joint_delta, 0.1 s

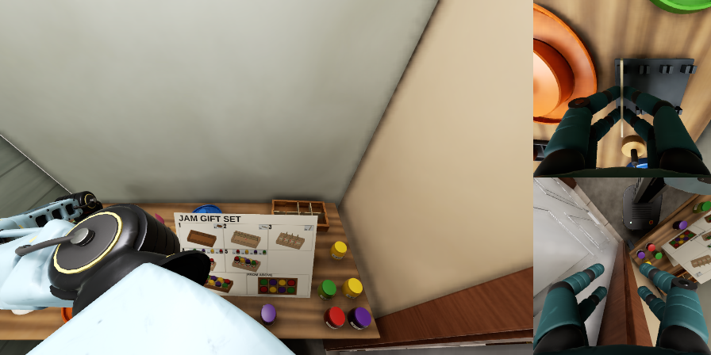R joints 19 133 25 131 -30 92 134, 259 -228 497, 0 0 -100, 0 100 0, 45, tips 19 -31 131, 19 30 131, -19 30 131, -19 -30 131. L joints 99 135 -129 73 -87 57 -14, -5 682 61, 0 0 -100, 68 73 0, 0, tips 18 6 131, 19 -7 131, -19 -7 131, -19 7 131. Torso joints 843. Base. Head 40 45. Camera 112 54 707, 54 45 -71, 64 -77 0

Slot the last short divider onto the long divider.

R500500501498501502499499t500500500i500500500m500500500r500500500 L413532607576513553528500t500489495i500517491m500519490r500482491 T499 B500500500
